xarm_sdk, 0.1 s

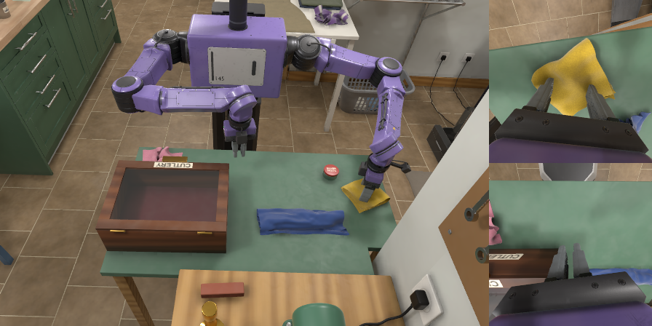R 403 16 122, 0 0 -100, -18 98 0, 15. L 467 455 19, 0 0 -100, 95 -31 0, 63. Base. Camera 1200 9 931, -68 2 -73, -1 100 4
right.set_servo_cartesian([403.0, 16.4, 122.5, 179.9, 0.1, -169.5])
right.set_gripper_position(134)
left.set_servo_cartesian([467.3, 454.7, 18.6, 179.8, 0.1, 71.7])
left.set_gripper_position(572)
base.move(0.0, 0.0, 0.0)

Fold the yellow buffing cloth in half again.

right.set_servo_cartesian([403.1, 16.6, 122.4, 179.9, 0.1, -169.5])
left.set_servo_cartesian([463.1, 461.0, 17.4, 179.8, 0.1, 84.4])
